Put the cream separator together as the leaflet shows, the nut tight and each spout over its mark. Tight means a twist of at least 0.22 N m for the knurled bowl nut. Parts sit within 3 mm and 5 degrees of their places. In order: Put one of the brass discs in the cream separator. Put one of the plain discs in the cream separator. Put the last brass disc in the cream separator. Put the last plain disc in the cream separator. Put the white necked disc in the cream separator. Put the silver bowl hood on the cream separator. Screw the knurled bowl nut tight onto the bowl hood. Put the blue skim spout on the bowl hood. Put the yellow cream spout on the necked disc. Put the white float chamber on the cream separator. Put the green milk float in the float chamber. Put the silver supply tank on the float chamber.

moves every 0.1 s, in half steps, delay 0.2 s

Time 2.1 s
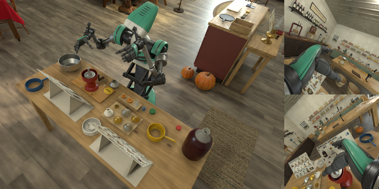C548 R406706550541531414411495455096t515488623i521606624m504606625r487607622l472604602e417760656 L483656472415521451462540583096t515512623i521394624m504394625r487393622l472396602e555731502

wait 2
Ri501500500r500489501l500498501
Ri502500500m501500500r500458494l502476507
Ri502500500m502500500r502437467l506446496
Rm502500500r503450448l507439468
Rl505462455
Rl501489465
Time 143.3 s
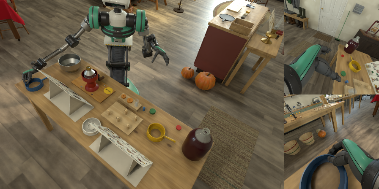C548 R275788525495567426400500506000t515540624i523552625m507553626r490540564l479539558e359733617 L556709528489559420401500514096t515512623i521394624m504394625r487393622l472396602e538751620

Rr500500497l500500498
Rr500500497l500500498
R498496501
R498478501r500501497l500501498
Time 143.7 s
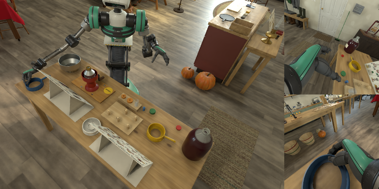C548 R275788525495567426400500506000t514540624i523552625m507552625r490540561l479539555e359733617 L556709528489559420401500514096t515512623i521394624m504394625r487393622l472396602e538751620

R500456500
R500438500
R502428499i497488494r499501498l500501499
R504414499
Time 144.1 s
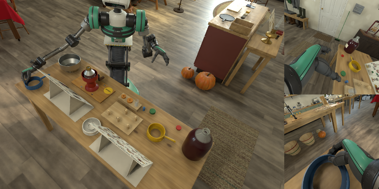C548 R274782525495567426400500506000t514540624i523552625m507552625r491541558l479540553e359734619 L556709528489559420401500514096t515512623i521394624m504394625r487393622l472396602e538751620

R506400498e480490531
R507390500500498500500r500502499l500501499
R509384499500496500500
R509384499
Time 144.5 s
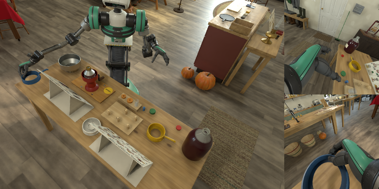C548 R275764525495567426400500507000t514540624i522552624m507552625r490542556l478541552e357734625 L556709528489559420401500514096t515512623i521394624m504394625r487393622l472396602e538751620

R509382499
R509384499500496500500
R509382499e473462500
R512382499500496500500
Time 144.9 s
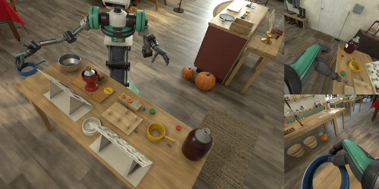C548 R277741525496567426400499505000t514540624i522552624m506552625r490543556l478542551e352730628 L556709528489559420401500513096t515512623i521394624m504394625r487393622l472396602e538751620

R516382499499496498500
R525386497500492497500
R535390498502490499500
R551398496500486500500e482464495
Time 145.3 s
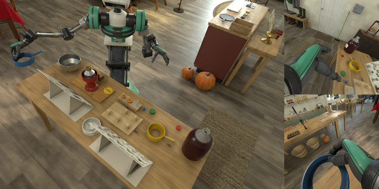C548 R280717524498567425400500502000t514540624i522552624m506552625r490543556l478542551e347722627 L556709529489559420401500513096t515512623i521394624m504394625r487393622l472396602e538751620

R565408496500482500500e486470500
R581424494500478500500e491482501
R595442492500474500500e497494500
R605466490500472500500e503508500
